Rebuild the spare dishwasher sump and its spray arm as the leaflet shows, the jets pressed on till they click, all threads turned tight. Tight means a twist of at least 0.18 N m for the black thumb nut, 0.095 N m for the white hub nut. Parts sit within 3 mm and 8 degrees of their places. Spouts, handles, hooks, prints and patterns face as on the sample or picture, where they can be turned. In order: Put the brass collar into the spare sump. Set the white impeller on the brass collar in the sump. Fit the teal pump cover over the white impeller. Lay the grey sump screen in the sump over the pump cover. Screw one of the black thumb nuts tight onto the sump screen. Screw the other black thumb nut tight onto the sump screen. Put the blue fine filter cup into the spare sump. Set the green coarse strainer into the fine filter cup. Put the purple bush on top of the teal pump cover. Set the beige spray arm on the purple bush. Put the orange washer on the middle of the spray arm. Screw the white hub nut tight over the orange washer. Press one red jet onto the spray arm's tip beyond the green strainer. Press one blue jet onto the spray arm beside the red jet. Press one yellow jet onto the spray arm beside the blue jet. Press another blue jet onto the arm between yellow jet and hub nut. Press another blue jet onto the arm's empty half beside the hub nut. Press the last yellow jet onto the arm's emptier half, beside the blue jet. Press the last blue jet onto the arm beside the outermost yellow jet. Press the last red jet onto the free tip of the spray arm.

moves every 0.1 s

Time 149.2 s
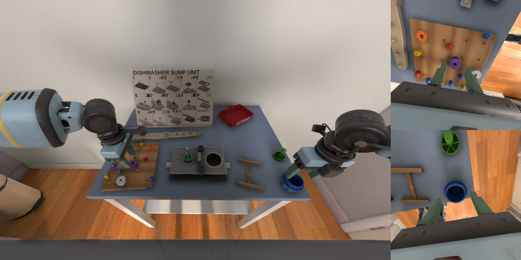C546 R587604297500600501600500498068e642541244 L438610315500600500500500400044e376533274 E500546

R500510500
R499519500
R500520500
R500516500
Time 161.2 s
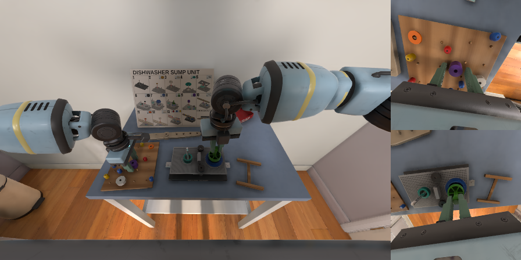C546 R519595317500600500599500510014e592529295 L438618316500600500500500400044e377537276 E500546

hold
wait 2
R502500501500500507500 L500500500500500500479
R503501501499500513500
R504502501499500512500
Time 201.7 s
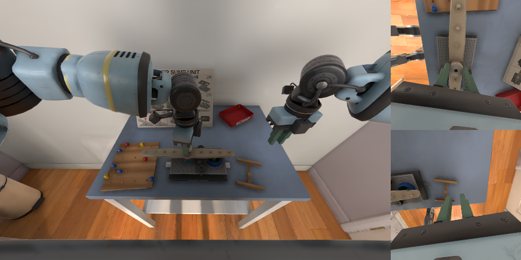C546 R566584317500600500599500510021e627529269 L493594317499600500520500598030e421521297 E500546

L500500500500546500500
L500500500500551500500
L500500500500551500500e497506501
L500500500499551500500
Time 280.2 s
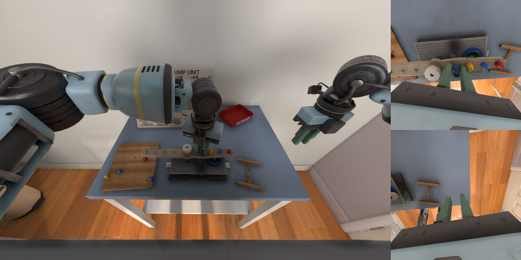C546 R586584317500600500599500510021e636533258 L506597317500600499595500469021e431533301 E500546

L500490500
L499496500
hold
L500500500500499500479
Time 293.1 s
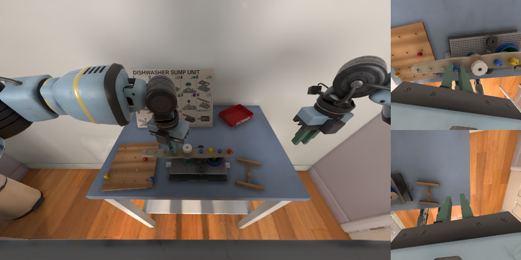C546 R586584317500600500599500510021e636533258 L480596317500600500594500467014e407534295 E500546

L500507500
L500507500500500498500
L499507500500500496500
L499508500500500496500
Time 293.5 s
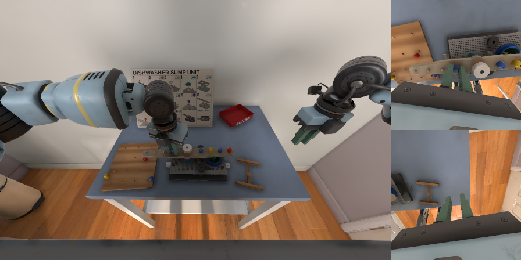C546 R586584317500600500599500510021e636533258 L480599317504600501594497467014e405536295 E500546

L499509500500500497500
L499511500
L499513500
L499513500499500501500
hold
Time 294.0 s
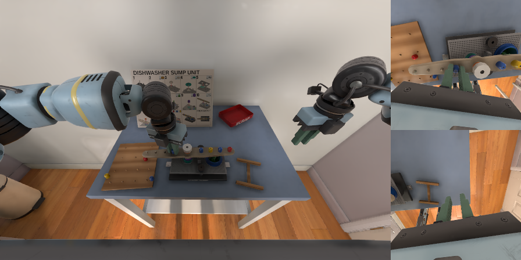C546 R586584317500600500599500510021e636533258 L480599318506600501594494467014e403538295 E500546

hold
hold
L499503500499500504500
L499495500499500507500
L499493500
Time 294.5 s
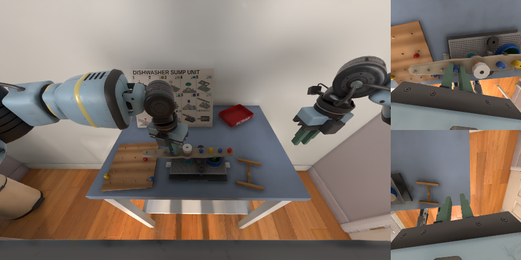C546 R586584317500600500599500510021e636533258 L480598317501600500594499467014e406536295 E500546

Le503492500
hold
hold
L499497500500500500500
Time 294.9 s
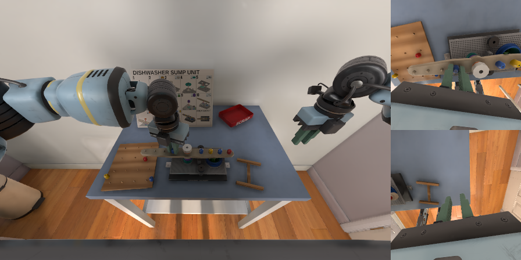C546 R586584317500600500599500510021e636533258 L480598317500600500594500467014e407535296 E500546

hold
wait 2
L499500500500501500500
L499502501500501500510
L499501500500501500509
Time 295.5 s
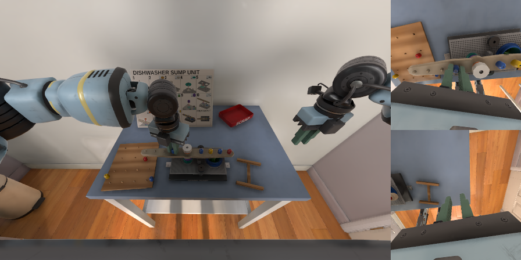C546 R586584317500600500599500510021e636533258 L480598318499600500594501466019e407535296 E500546

hold
L500500500
hold
hold
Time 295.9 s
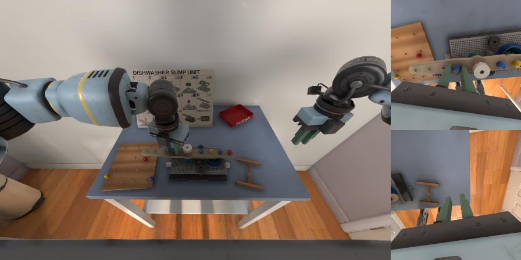C546 R586584317500600500599500510021e636533258 L480598318499600500594501466023e407535296 E500546

hold
hold
L496490499500499500500
L490481498500499500505
L474484494500498500500
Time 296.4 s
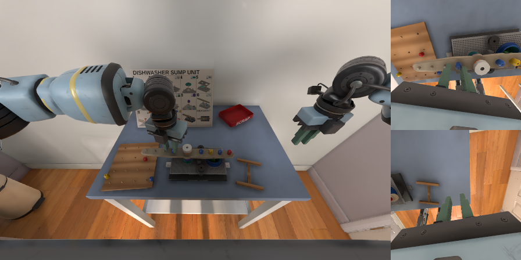C546 R586584317500600500599500510021e636533258 L478594317500600500594500467024e405533295 E500546

L459493491500497500500
L452500490500496500500
L451504489500496500500e457503472
L452509489499496500500e460504470
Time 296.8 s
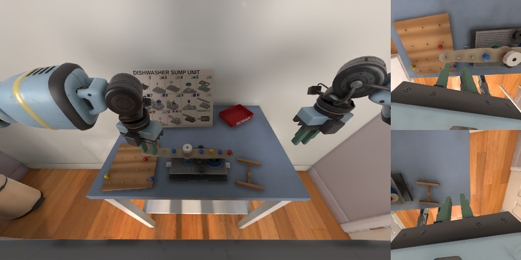C546 R586584317500600500599500510021e636533258 L459593313500600500596500472028e387534285 E500546

L453511490499496500500e462507468
L453514490500496500500e465508466
L453516490500497500500
L454516490499497500500
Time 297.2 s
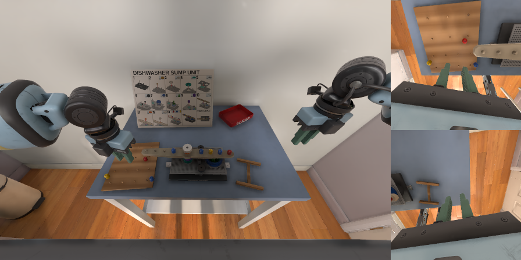C546 R586585317500600500599500510021e636533258 L438599309500600500597500477028e372538270 E500546

L455516490499496501500
L456517491500496501500
L460518492500497500500
L473518494500498500500
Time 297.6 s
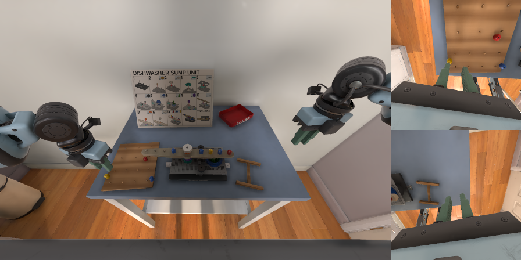C546 R586585317500600500599500510021e636533258 L421606305500600499598500482028e362543254 E500546

L488517497
L497511500
hold
hold
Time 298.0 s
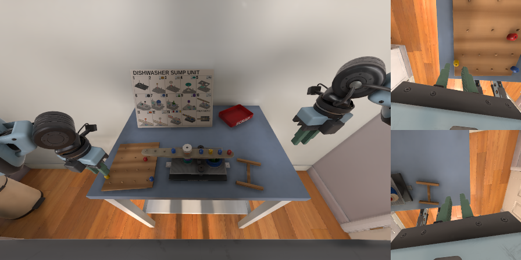C546 R586585317500600500599500510021e636533258 L415612304499600499599500483028e360544252 E500546

hold
hold
L500510500
L500519500
L500521500
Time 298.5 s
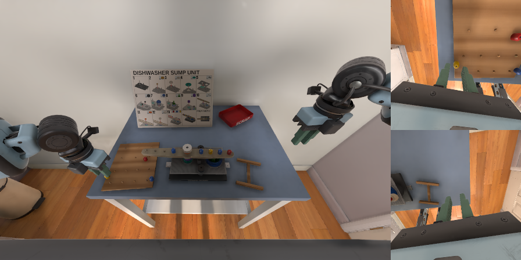C546 R586585317500600500599500510021e636533258 L415615304499600499599501483028e361546252 E500546

L500516501
L501509500e501499503
hold
L500500500
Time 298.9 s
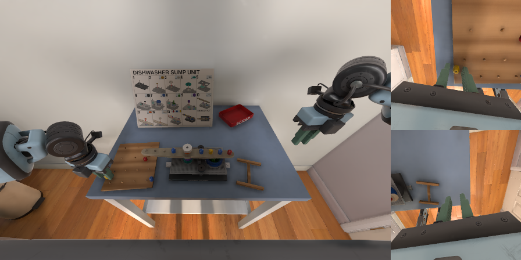C546 R586584317500600500599500510021e636533258 L416620304499600499599501483028e361546253 E500546

hold
hold
hold
L500500500500499500479
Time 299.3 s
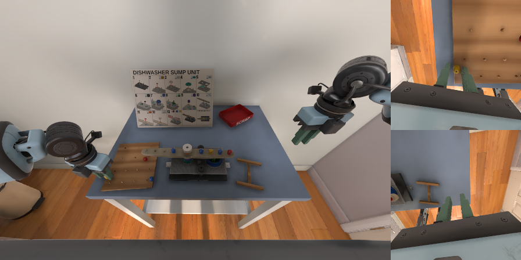C546 R586584317500600500599500510021e636533258 L415620304499600499599501483028e361546253 E500546

hold
hold
hold
hold
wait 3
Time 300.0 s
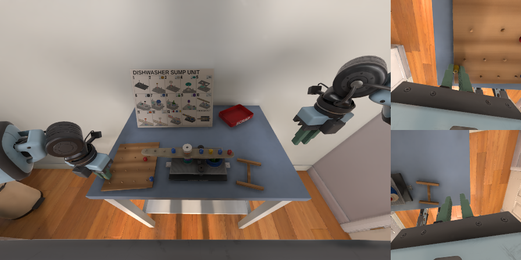C546 R586584317500600500599500510021e636533258 L415620304499600499599501484014e361546253 E500546

L505488501
L512475503
L526470506
L538470509
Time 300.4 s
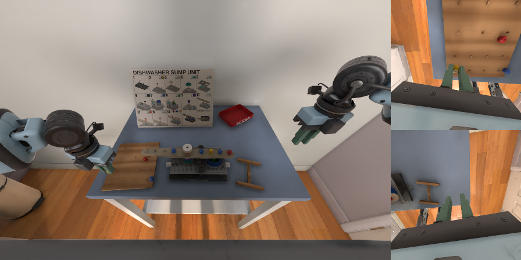C546 R586584317500600500599500510021e636533258 L421611305499600500599500484014e363543257 E500546

L544471511
L545473512e526485537
L546474511e531482537
L547475511
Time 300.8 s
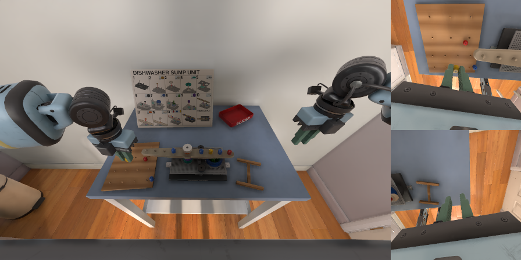C546 R586584317500600500599500510021e636533258 L444598311499600499599501484014e374538273 E500546

L548479512
L549484513
L550490513
L547497512e541493526
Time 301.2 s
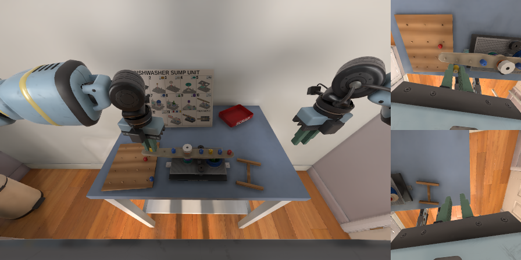C546 R586585317500600500599500510021e636533258 L465592316500600499599500484014e391534287 E500546

L532506508e529499517
L516511504
L505509501
hold
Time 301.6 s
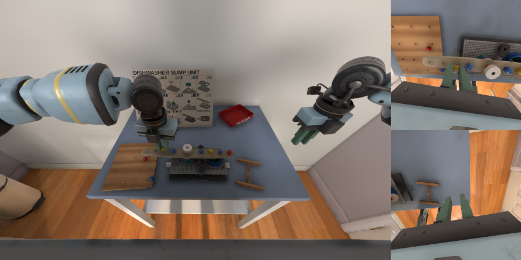C546 R586585317500600500599500510021e636533258 L472595318500600499599500484014e400534292 E500546

hold
hold
hold
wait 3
L500502501
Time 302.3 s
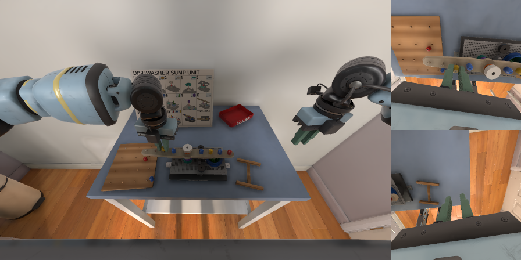C546 R586585317500600500599500510021e636533258 L472595318500600499599500484014e400534292 E500546

L500504502
L500506502
L500506501
L500507500501500498500
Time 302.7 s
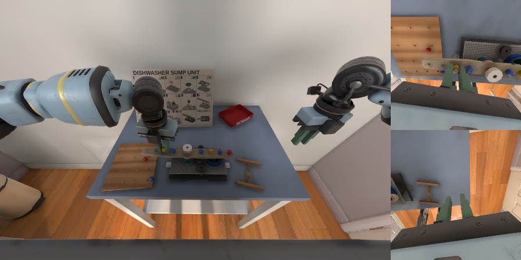C546 R586585317500600500599500510021e636533258 L472597319500600499599500484014e400535293 E500546

L499508499501500496500
L499510500500500496500
L499510500499500497500
L499511500
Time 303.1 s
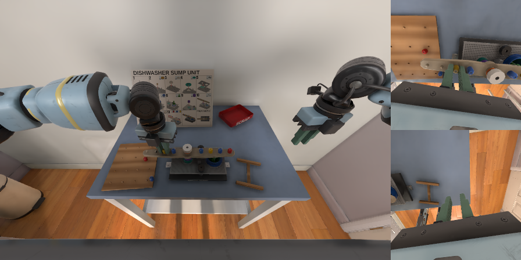C546 R586585317500600501599500510021e636533258 L472600319506600500598494484014e397538292 E500546

L499513500
hold
hold
hold
hold
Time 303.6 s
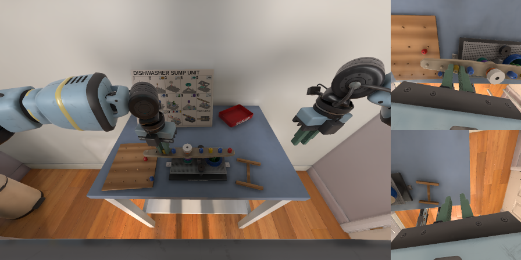C546 R586585317500600500599500510021e636533258 L472600319506600500598494484014e397539292 E500546

L499501500500500504500
L499491499500500507500
L499490500
hold
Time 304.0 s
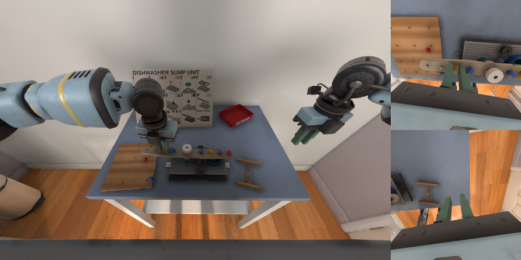C546 R586585317500600500599500510021e635533258 L472598318500600500599500484014e399536292 E500546

hold
hold
hold
L499500499500498500500
L499503498500497500500
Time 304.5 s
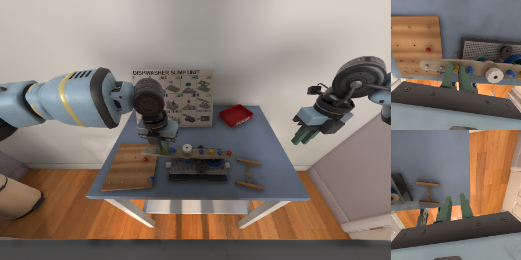C546 R586585317500600500599500510021e636533258 L472598318499600500599501485014e400536293 E500546

L499503499
hold
hold
L499501500500500500510
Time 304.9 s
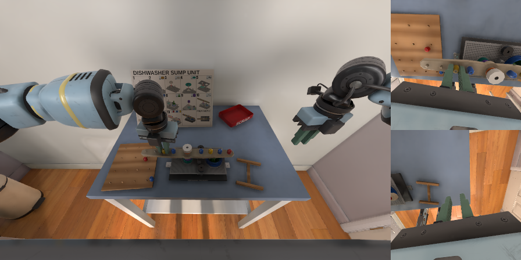C546 R586585317500600500599500510021e636533258 L472599318500600500599500486014e399537293 E500546

L499501500500500500509
L500500500
hold
hold
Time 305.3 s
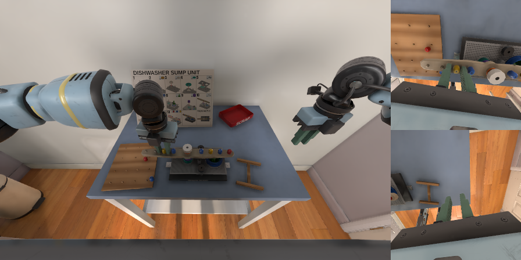C546 R586585317500600500599500510021e636533258 L472599318500600500599500486023e399537293 E500546

hold
hold
L499491498501501500500e498491498
L497483495503504500505
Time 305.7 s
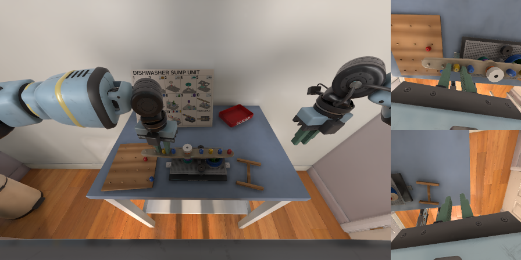C546 R586585317500600500599500510021e636533258 L471596317500600501599500485023e399535292 E500546

L490487487505509499500
L482499478506513498500
L479513475507514498500
L480523476507514498500
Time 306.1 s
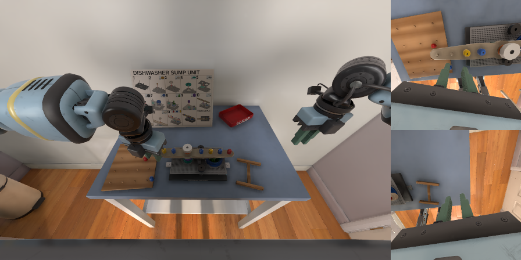C546 R586584317500600500599500510021e636533258 L464598309503599511594501467028e389535286 E500546

L483529479507514497500
L487530482506514497500
L492526488504510498500e485513488
L497519495502505498500e493508494
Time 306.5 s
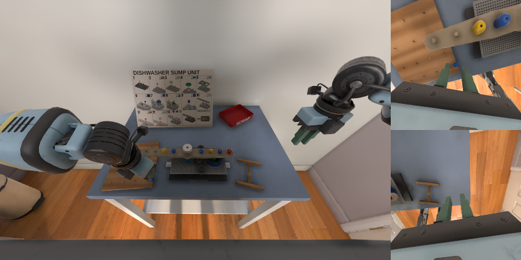C546 R586584317500600500599500510021e636533258 L459609302509598517588501452028e380542279 E500546

L500510499
L500504500500500500500
L500500501
hold
hold
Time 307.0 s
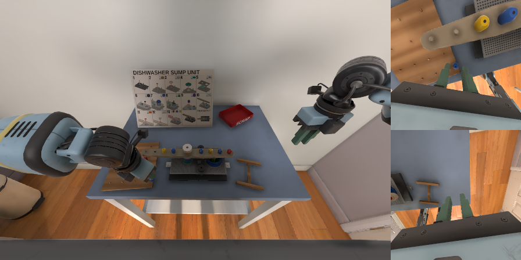C546 R586584317500600500599500510021e636533258 L459611302510598518587500451028e379543278 E500546

L501509500
L501519500
L500521500
L500516500
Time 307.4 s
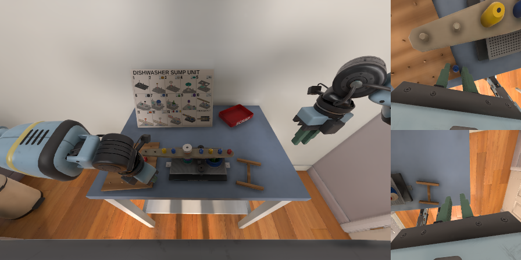C546 R586584317500600500599500510021e636533258 L459618302509598518587501451028e380547279 E500546

L500509500
hold
hold
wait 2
L500500500500500500480
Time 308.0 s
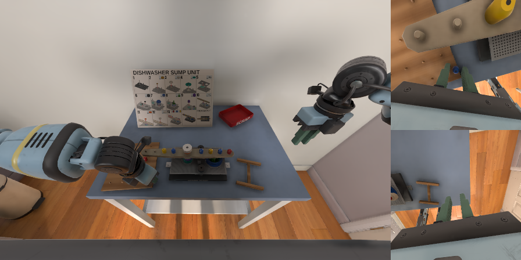C546 R586584317500600500599500510021e636533258 L459620302509598518587501451027e380548279 E500546

hold
hold
hold
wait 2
L500490501500499500500
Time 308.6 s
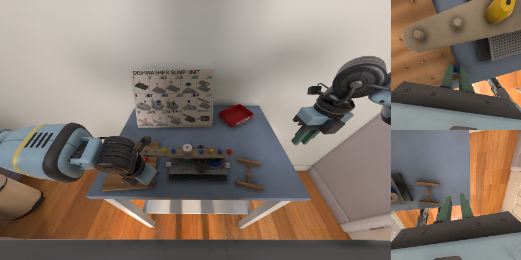C546 R586584317500600500599500510021e636533258 L459620302509598518587501451014e380548279 E500546

L500478503500498500500
L502467507500496500500e501481501
L503460512500495500500e505476503
L505458518500494500500e508475505
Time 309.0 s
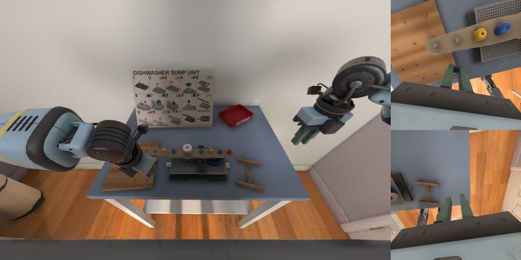C546 R586584317500600500599500510021e636533258 L460609305509598518589500455014e380541280 E500546

L506461522500493500500
L507469527500493500500
L508479529500494500500
L506494521500496500500
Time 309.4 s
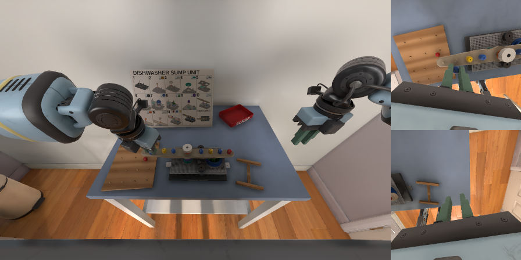C546 R586585317500600500599500510021e636533258 L463593316507598519594500465014e385534283 E500546

L503506510
L500508503501499500500
hold
hold
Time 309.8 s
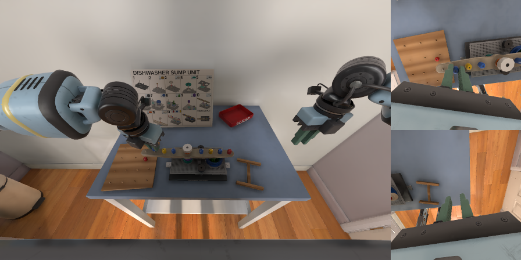C546 R586585317500600500599500510021e636533258 L464595319507598520594500467014e387535284 E500546

hold
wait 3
L500502500
L500504500500499500500
L500506500
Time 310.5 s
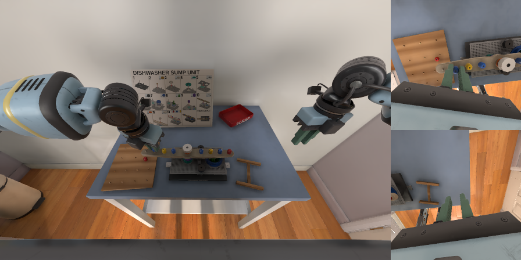C546 R586585317500600500599500510021e636533258 L463595319507598520594500467014e387535284 E500546

L500506500
L500508500500500498500
L500510500500500496500
L499512500500500496500
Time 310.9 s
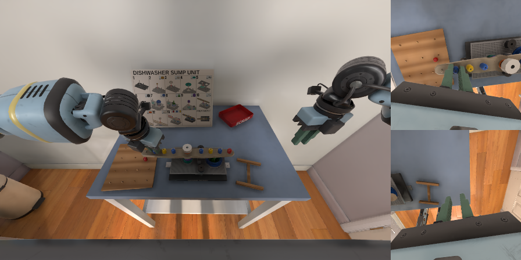C546 R586585317500600500599500510021e636533258 L463599319509598520594498467014e385538284 E500546

L499513500500500497500
L499511500
L499510500499500500500
hold
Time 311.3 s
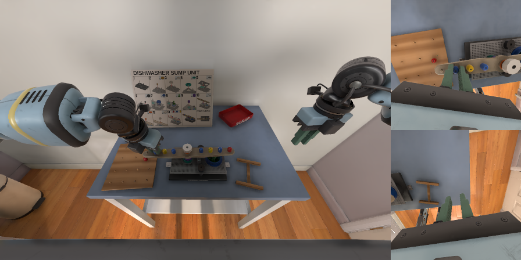C546 R586585317500600500599500510021e636533258 L463600319513597520594494467014e384540283 E500546

hold
hold
L500497499499500504500e508491505
L500486499499500507500
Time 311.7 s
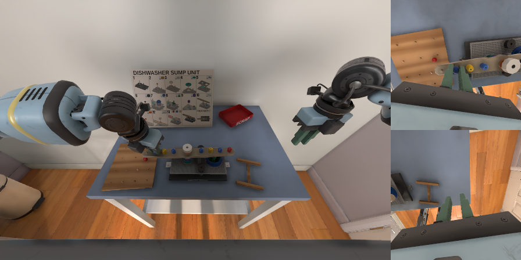C546 R586585317500600500599500510021e636533258 L464599319510598520594497467014e385538283 E500546

L500487501
L500493500500500502500
hold
hold
